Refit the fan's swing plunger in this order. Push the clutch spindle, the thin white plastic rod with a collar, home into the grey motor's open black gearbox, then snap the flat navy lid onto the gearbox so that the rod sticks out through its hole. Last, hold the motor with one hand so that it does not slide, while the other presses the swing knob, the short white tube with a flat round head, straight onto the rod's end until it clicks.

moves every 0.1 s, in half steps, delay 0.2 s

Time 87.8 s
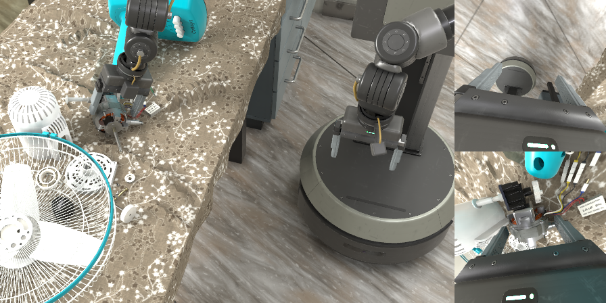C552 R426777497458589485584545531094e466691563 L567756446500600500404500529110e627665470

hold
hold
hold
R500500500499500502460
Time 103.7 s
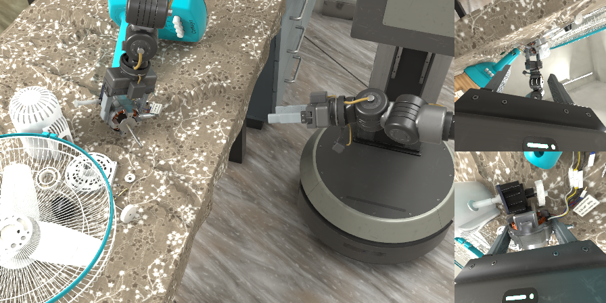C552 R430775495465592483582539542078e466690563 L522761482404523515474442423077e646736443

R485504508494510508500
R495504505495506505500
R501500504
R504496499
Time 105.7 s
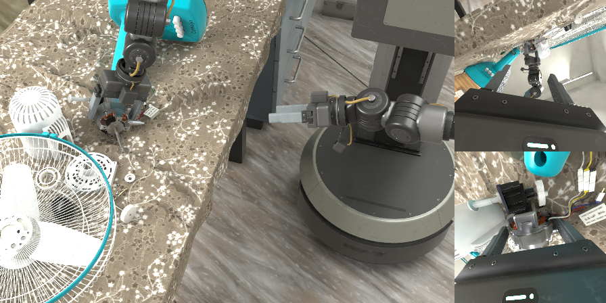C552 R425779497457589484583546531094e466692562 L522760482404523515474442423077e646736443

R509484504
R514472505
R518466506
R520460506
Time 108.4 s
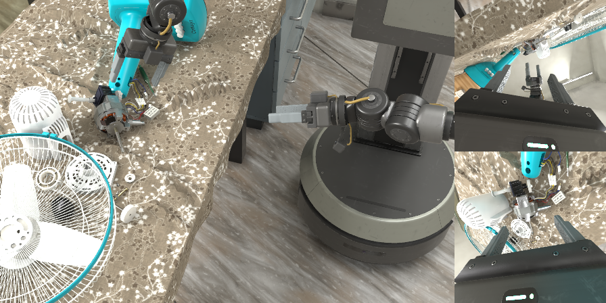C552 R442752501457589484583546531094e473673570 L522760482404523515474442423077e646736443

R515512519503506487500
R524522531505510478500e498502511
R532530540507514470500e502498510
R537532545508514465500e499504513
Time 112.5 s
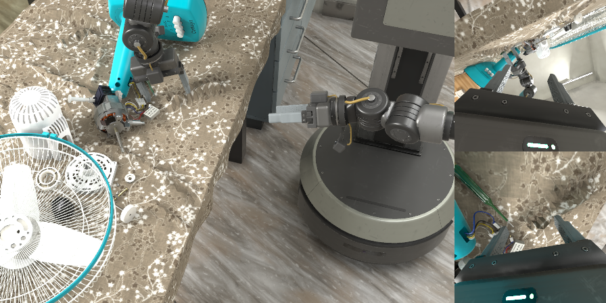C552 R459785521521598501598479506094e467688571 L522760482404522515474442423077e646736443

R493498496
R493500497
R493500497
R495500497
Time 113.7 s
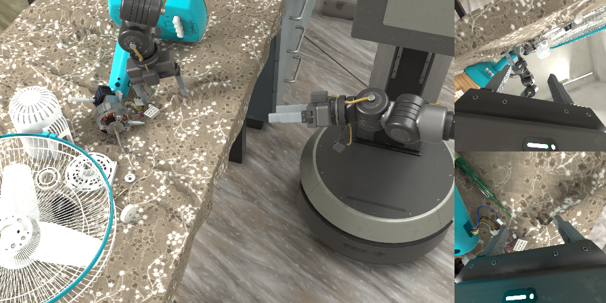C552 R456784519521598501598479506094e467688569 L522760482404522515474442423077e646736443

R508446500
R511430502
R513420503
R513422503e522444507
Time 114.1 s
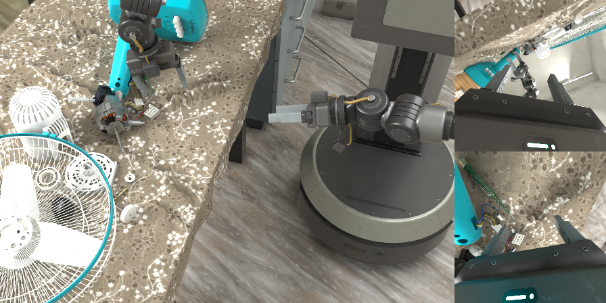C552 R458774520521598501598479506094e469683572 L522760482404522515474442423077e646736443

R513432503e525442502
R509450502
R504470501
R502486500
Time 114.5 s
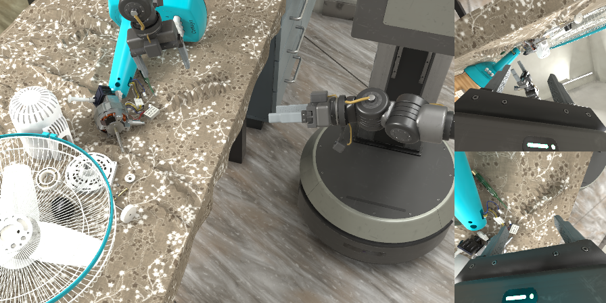C552 R460760520521598501598479506094e473673573 L522760482404522515475442423077e646736443

hold
hold
hold
hold
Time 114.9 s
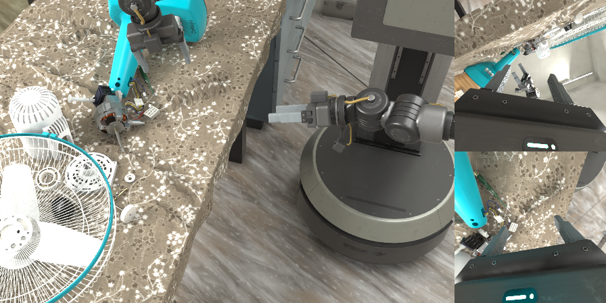C552 R460758520521598501598479506094e474672573 L522760482404522515474442423077e646736443

hold
hold
hold
hold
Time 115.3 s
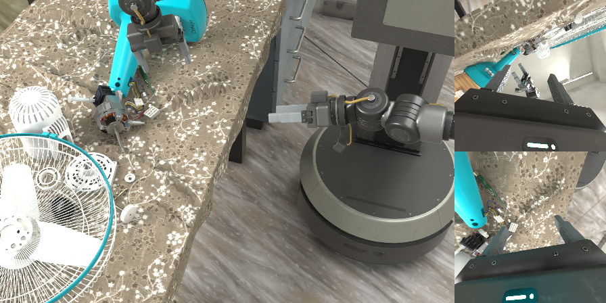C552 R460758520521598501598479506094e474672573 L522760482404522515474442423077e646736443

hold
hold
hold
hold
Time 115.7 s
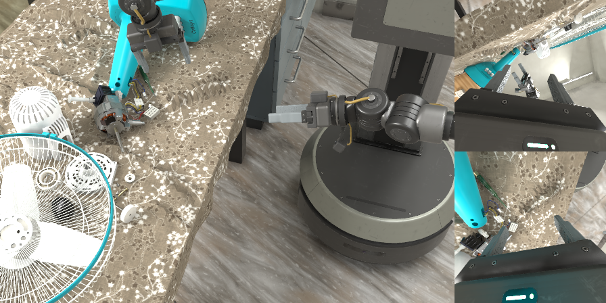C552 R460758520521598501598479506094e474672573 L522760482404522515474442423077e646736443

done
